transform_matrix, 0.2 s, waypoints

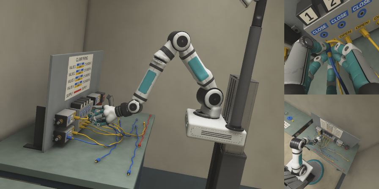R 669 125 102, 89 -6 -44, -45 -12 -89, 7, tips 0 -22 143, 10 -4 144, 5 4 143, -3 4 142, -10 -2 144. Base. Camera 285 1620 565, 9 -98 -19, -98 -12 15
matrix: 0.002 -0.447 0.894 0.669 -0.991 -0.124 -0.060 0.125 0.137 -0.886 -0.443 0.102; gripper: 0.007; thumb: 0.000 -0.022 0.143; index: 0.010 -0.004 0.144; middle: 0.005 0.004 0.143; ring: -0.003 0.004 0.142; little: -0.010 -0.002 0.144
base: 0.000 0.000 0.000

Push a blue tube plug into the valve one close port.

matrix: 0.001 -0.445 0.895 0.669 -0.990 -0.124 -0.060 0.125 0.138 -0.887 -0.441 0.102; gripper: 0.024; thumb: 0.000 0.004 0.126; index: -0.027 0.009 0.107; middle: -0.017 -0.024 0.109; ring: 0.017 -0.023 0.110; little: 0.028 0.008 0.108
